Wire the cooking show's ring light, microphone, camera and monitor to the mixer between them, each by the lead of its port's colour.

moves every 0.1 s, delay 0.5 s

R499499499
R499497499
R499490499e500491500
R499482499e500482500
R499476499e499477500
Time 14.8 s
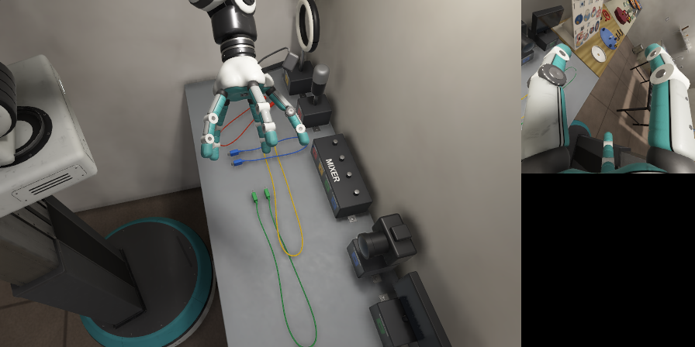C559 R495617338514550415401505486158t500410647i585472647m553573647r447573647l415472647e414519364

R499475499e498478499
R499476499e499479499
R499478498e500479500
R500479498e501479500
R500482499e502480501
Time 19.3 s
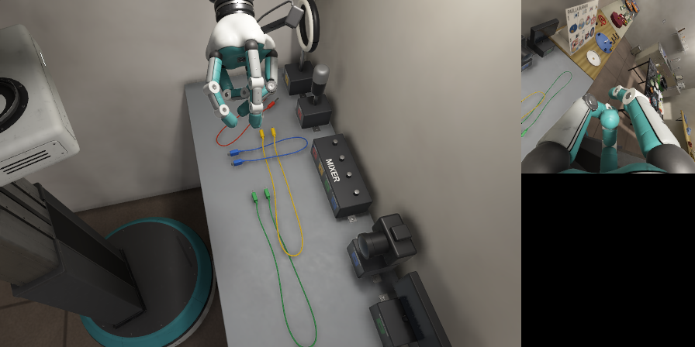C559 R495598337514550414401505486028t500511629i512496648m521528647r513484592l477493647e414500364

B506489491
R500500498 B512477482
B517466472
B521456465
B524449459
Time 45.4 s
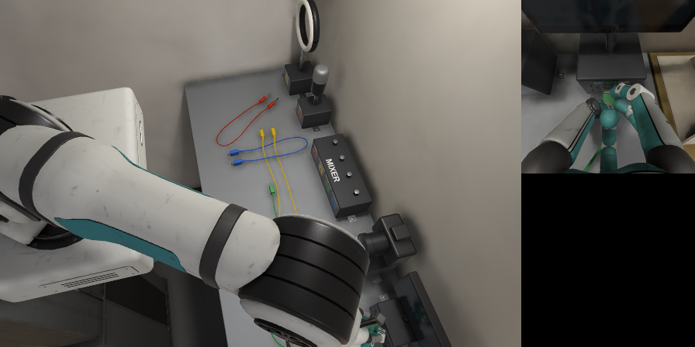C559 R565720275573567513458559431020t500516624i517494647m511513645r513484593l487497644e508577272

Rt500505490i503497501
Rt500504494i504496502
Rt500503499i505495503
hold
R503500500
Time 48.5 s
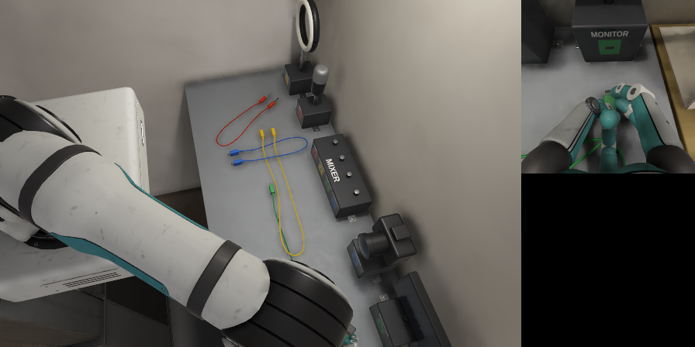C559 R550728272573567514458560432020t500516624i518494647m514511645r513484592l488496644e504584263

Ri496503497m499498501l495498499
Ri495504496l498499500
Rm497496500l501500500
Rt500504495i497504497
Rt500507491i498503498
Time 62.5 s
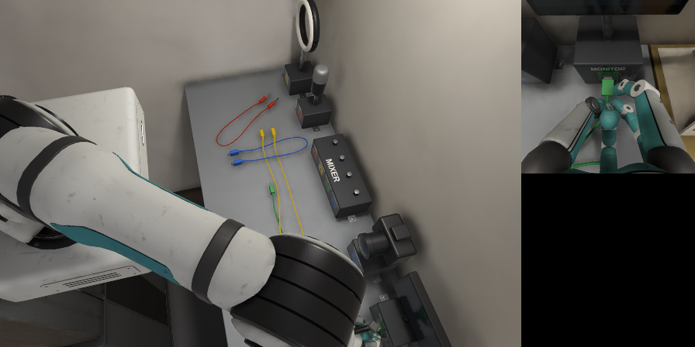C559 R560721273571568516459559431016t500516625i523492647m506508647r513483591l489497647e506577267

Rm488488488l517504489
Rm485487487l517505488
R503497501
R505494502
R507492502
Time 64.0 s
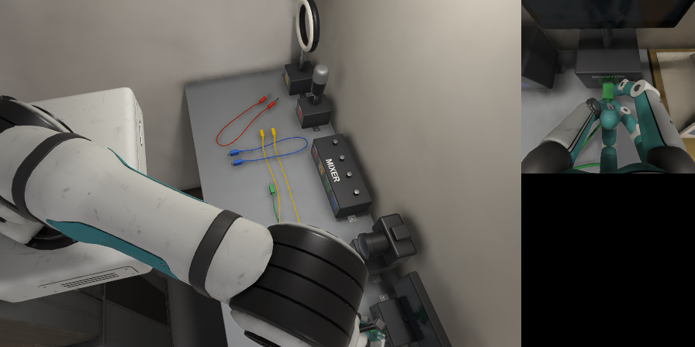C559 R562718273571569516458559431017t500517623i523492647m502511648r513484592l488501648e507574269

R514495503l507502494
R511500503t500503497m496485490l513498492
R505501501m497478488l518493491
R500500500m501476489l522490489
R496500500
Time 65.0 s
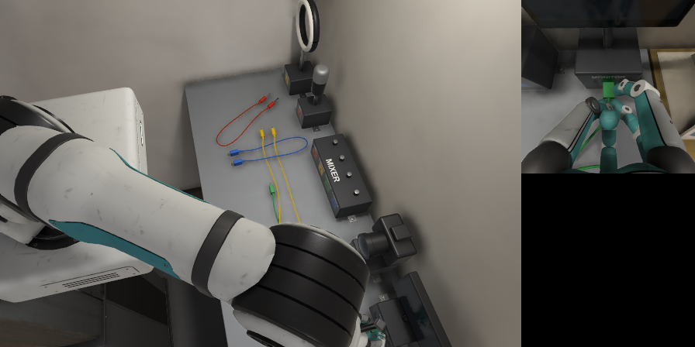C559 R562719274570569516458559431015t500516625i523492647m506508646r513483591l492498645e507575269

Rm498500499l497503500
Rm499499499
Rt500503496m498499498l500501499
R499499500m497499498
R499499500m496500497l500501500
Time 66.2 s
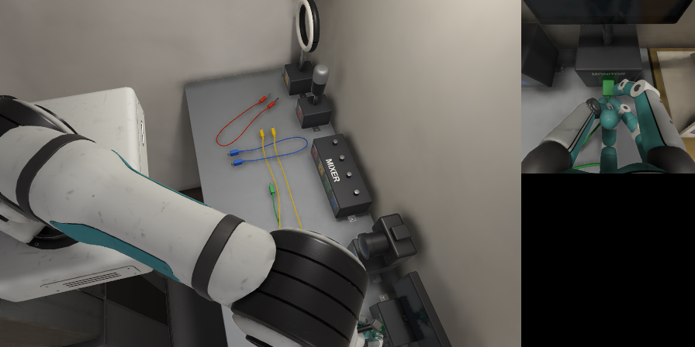C559 R561720273571568516459559431013t500517623i523492647m504505644r513484592l494497645e506576268

Rm504510501l490497501
Rt500503497m507509501l493497500
Rm505503501l497498500
Rt500503496m503500500l499499500
hold
hold
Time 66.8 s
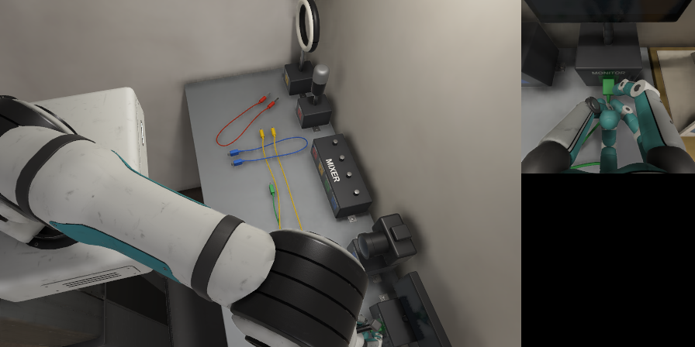C559 R561720273571568516459559431017t500516625i523492647m505512645r513483591l486496646e506576268

Rm500499500
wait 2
R492490499
R484482499500499500500t500503497
R474479506t500502498
R467481516500499500500
R465487529
R466494538500499499500t500503497
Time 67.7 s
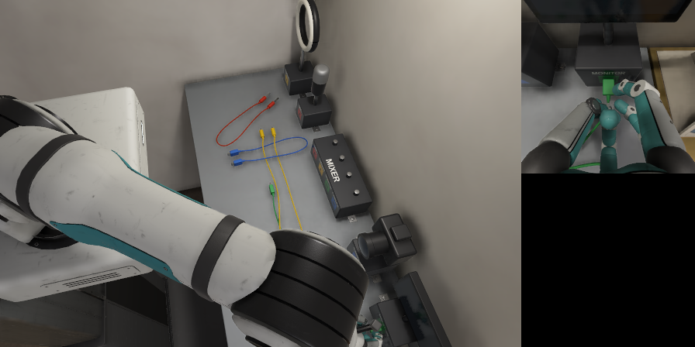C559 R561720273571568516459559431021t500516624i523492647m511515646r513483592l483494646e506576268

R466499543
R466500543500499500500
R466500543500498500500
R466499542
R466499541500499499500
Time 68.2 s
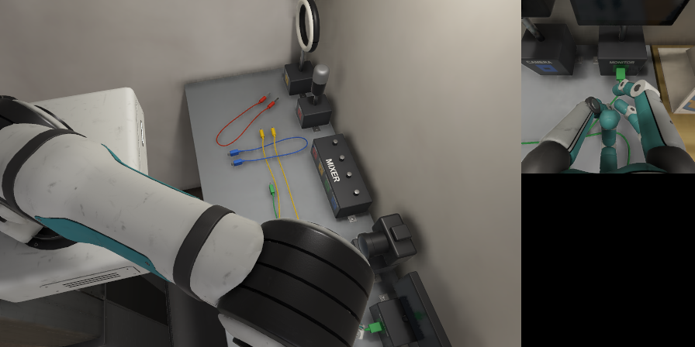C559 R547711280571568517460559430021t500516625i523492647m511515646r513483591l483494646e505566268

R466500542
R467500541500499500500
R467500540500499500500
R471499538500499500500
R481499526
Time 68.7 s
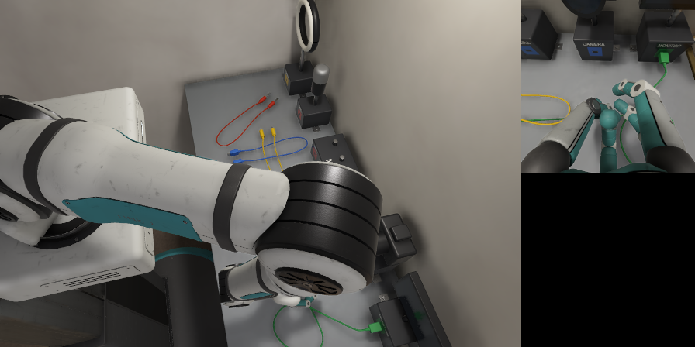C559 R530711303571568518461559429021t500516625i523492647m511515646r513483592l483494646e512570284

R492499510
hold
hold
hold
hold
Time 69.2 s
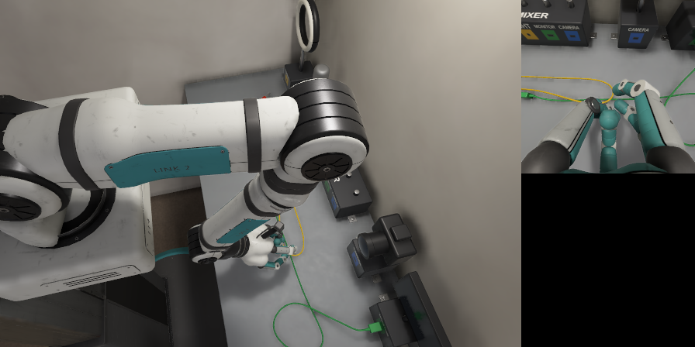C559 R513711325571568519463559429021t500516625i523493647m511515646r513483591l483494646e515578319

R493500509500499502500
R486500518499499504500
R480500525499500503500
R477500530499500502500
R476500531499499502500
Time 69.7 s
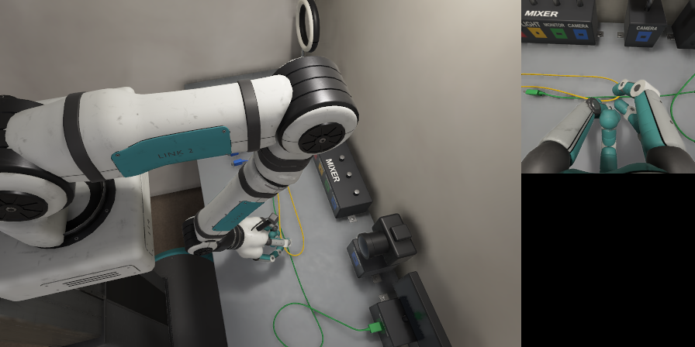C559 R511711328571568519463559428021t500516625i523492647m511515646r513483592l483494646e514579325

R476500530
R477500529
R476500530500499501500
R475500531
R475500533
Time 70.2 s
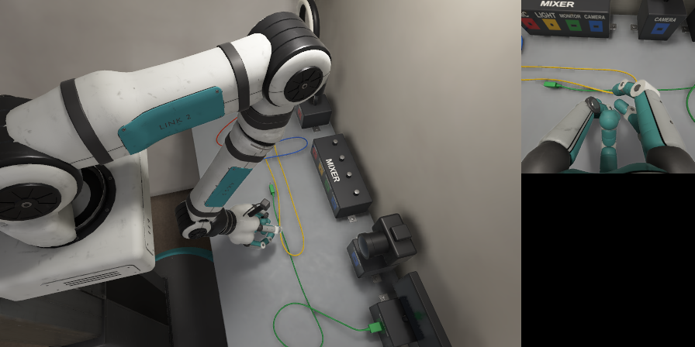C559 R504711338567571519461557427021t500516625i523493647m511515646r513483591l483494646e505578350

R476500531
R485500518
R495500505500499500500
hold
hold
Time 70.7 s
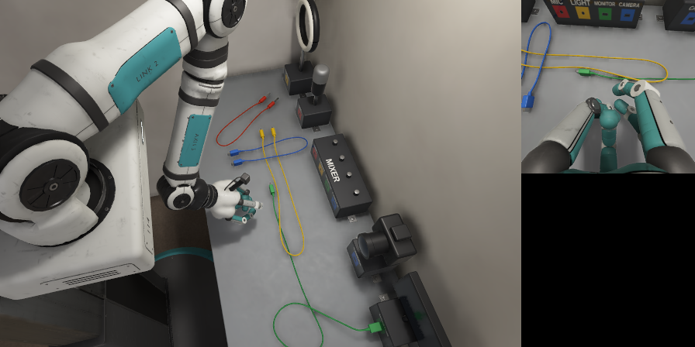C559 R491712355565573520461555427021t500516625i523493647m511515646r513483591l483494646e475576382

hold
R498500511
R496501523
R495501535500499501500
R494502542500499502500
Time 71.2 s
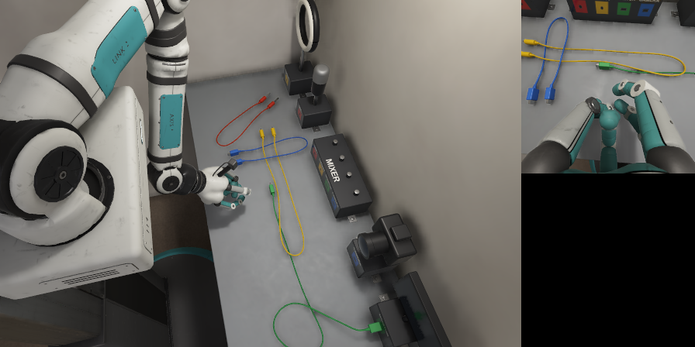C559 R484712364565573520461555426021t500516625i523493647m511515646r513483591l483494646e458574390

R494502546499499503500
R494504546
R494510543500499502500
R495518535500499502500
R497522520
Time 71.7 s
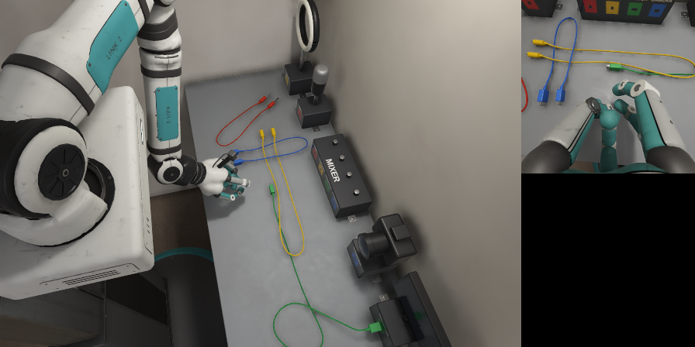C559 R483713373565573521461555426021t500516625i523493647m511515646r513483591l483494646e452571392

R499523507500500501500
R500518499
R500512498
Rl498502501
Rl492506503
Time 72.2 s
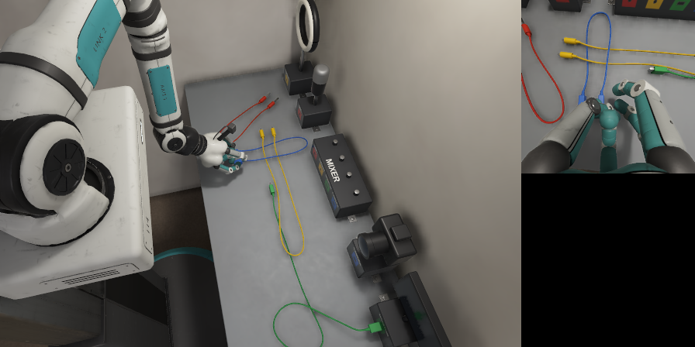C559 R480718397562576521460553425021t500516624i523493647m511515646r513483592l483494646e444569394

Rl496503502
R500499499l499500500
Rl502498499
Rl502498499
R500499498
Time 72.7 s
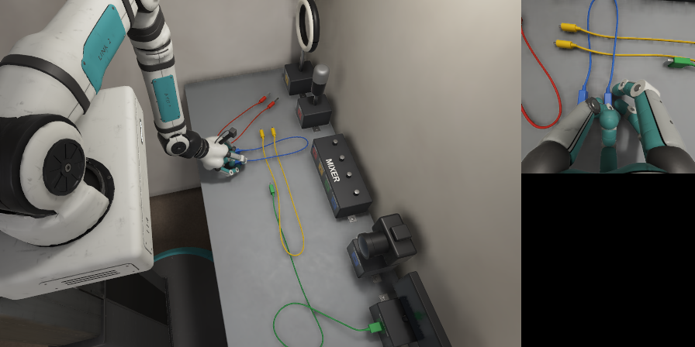C559 R480727399561577521460552425021t500516625i523493647m511515646r513483591l485494646e444577394

hold
hold
hold
Rm494491499l511504499
hold
Rm493490498l512504497
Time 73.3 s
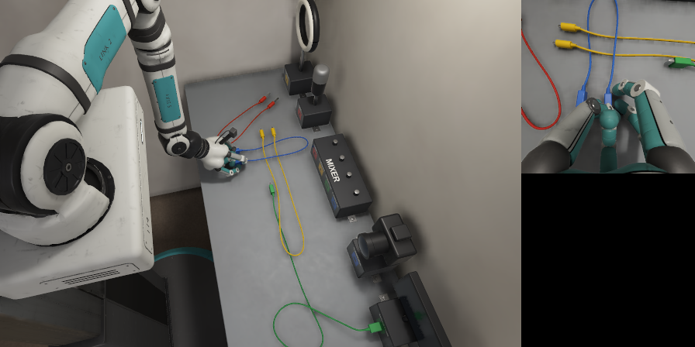C559 R480727399561576521460552425021t500516625i523493647m511515646r513483591l483494647e444577394

Rm492490496l512504495
Rm489489494l516506491
Rm488489492
Rl515508491
hold
hold
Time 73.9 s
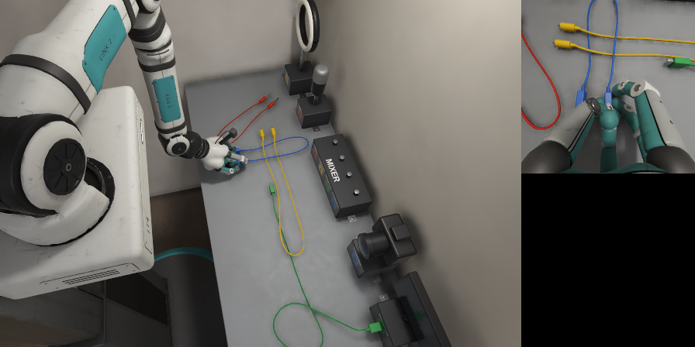C559 R480727399561576521460552425017t500516625i523493647m508509648r513483591l489495648e444577394

R501493498500493500500
R501487497500485500500
R502487494500482500500
R502492491500482500500
R502495490501482500500
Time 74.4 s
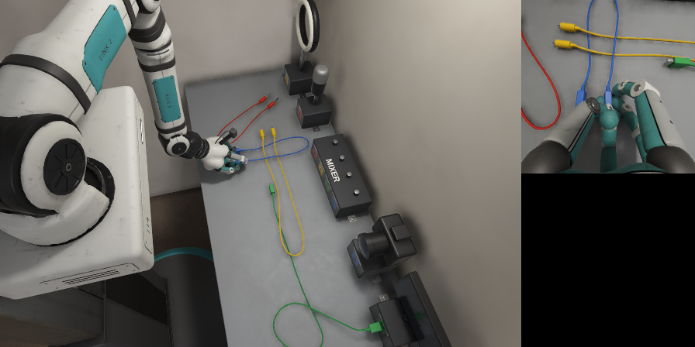C559 R480727399561576521460552425017t500516625i523493647m508508648r513483591l490494648e444577394

R502497490501482500500
R502498490500482500500
R502498489500482500500
R503498489500482500500
R503499489500482500500
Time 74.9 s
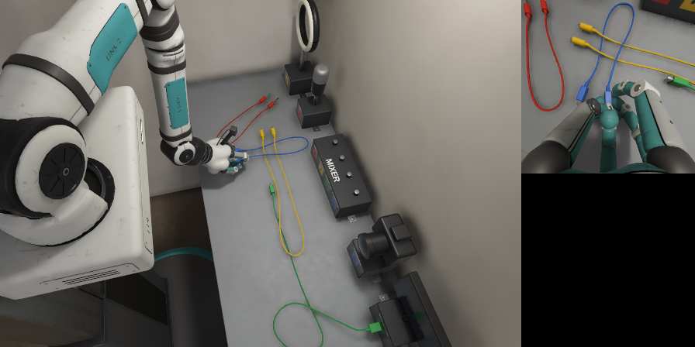C559 R481722397553577536482552417017t500516624i523493647m508508648r513484592l490494648e452574392

R503499489501482501500
R502499489501482501500
R502499489500482500500
R502499489500482500500
R503499489501482500500
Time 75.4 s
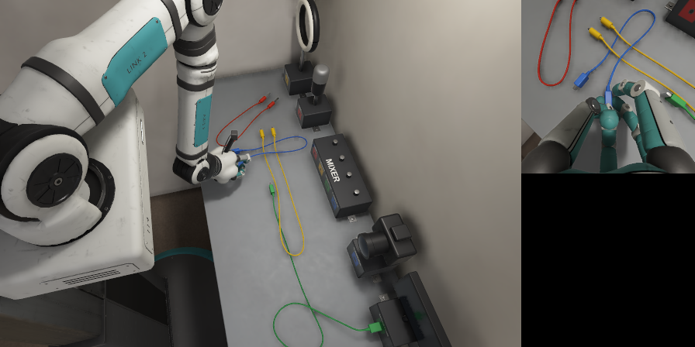C559 R482721392539576552511552415017t500516625i523493647m508508648r513483591l490494648e470575385

R503499489500482500500
R503499489500482501500
R503499490500482501500
R502499489500482500500
R502499490500482500500
